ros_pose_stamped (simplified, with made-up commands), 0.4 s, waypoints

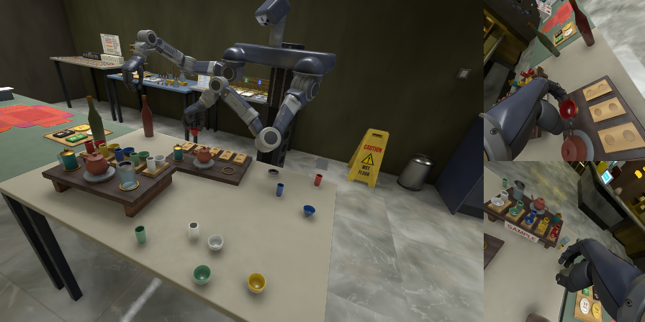R 513 -435 313, 0 0 -100, 98 20 0, 19, tips 15 30 124, 24 65 126, 7 65 125, -10 40 66, -21 39 60. L 414 -142 177, 0 0 -100, -51 86 0, 37, tips 15 -20 124, 24 -72 125, 6 -72 125, -10 -42 56, -22 -42 51. Base. Camera 1042 604 560, -70 -51 -49, -62 78 9
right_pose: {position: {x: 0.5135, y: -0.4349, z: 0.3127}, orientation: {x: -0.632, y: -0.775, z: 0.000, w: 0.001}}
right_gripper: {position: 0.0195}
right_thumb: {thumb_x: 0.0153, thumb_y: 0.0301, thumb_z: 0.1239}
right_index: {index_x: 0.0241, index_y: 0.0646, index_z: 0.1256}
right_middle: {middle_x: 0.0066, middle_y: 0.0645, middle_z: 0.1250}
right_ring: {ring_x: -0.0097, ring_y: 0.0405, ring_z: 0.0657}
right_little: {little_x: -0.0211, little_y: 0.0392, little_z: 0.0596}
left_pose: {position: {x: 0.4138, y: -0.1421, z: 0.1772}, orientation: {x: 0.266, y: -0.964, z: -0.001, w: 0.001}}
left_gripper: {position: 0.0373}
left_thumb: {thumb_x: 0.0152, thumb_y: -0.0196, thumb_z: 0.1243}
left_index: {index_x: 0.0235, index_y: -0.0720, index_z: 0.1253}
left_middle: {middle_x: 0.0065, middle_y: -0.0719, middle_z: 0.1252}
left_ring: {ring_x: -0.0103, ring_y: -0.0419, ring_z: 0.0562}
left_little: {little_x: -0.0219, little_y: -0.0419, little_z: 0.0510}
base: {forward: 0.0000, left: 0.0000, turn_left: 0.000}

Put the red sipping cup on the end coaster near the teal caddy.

right_gripper: {position: 0.0197}
right_thumb: {thumb_x: 0.0155, thumb_y: 0.0306, thumb_z: 0.1239}
right_index: {index_x: 0.0242, index_y: 0.0645, index_z: 0.1256}
right_middle: {middle_x: 0.0065, middle_y: 0.0647, middle_z: 0.1250}
right_ring: {ring_x: -0.0098, ring_y: 0.0403, ring_z: 0.0654}
right_little: {little_x: -0.0212, little_y: 0.0391, little_z: 0.0591}
left_pose: {position: {x: 0.3728, y: -0.2211, z: 0.1419}, orientation: {x: 0.183, y: -0.983, z: 0.000, w: 0.001}}
left_gripper: {position: 0.0227}
left_thumb: {thumb_x: 0.0161, thumb_y: -0.0325, thumb_z: 0.1223}
left_index: {index_x: 0.0226, index_y: -0.0654, index_z: 0.1242}
left_middle: {middle_x: 0.0064, middle_y: -0.0660, middle_z: 0.1236}
left_ring: {ring_x: -0.0105, ring_y: -0.0421, ring_z: 0.0561}
left_little: {little_x: -0.0215, little_y: -0.0419, little_z: 0.0508}
base: {forward: -0.0003, left: 0.0001, turn_left: 0.000}
